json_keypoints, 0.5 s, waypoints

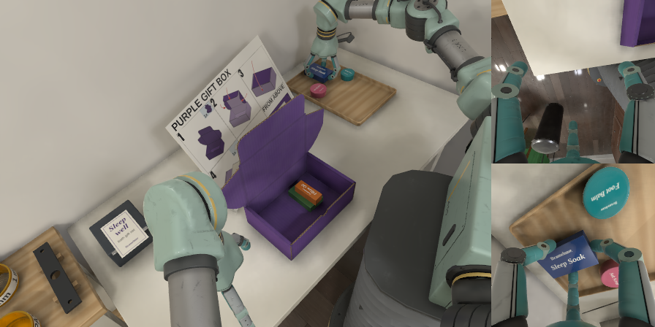R 538 -589 30, 7 -5 -100, -17 98 -6, 60, tips 0 -38 146, 33 19 146, -33 19 146. L 418 285 237, 0 0 -100, 0 -100 0, 142, tips 0 82 147, 71 -41 147, -71 -41 147. Base. Camera 225 422 798, 38 -53 -76, -89 -45 -13
{"right": {"points": [529.4, -582.9, 150.0, 544.7, -628.1, 32.8, 530.8, -549.4, 28.0], "thumb": [0.0, -38.3, 146.4], "index": [32.6, 18.7, 145.9], "middle": [-33.0, 19.2, 146.3]}, "left": {"points": [418.6, 284.8, 357.0, 418.3, 203.8, 237.0, 418.3, 365.9, 237.1], "thumb": [0.0, 82.0, 146.6], "index": [71.1, -41.1, 146.5], "middle": [-71.1, -41.0, 146.5]}, "base": [0.0, 0.0, 0.000]}

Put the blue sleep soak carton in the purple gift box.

{"right": {"points": [507.8, -515.2, 206.9, 521.8, -553.0, 89.3, 510.5, -489.0, 85.4], "thumb": [0.0, -29.6, 144.6], "index": [22.7, 13.0, 143.6], "middle": [-21.9, 12.2, 143.7]}, "left": {"points": [418.5, 284.9, 357.1, 418.3, 203.9, 237.1, 418.3, 366.0, 237.1]}}
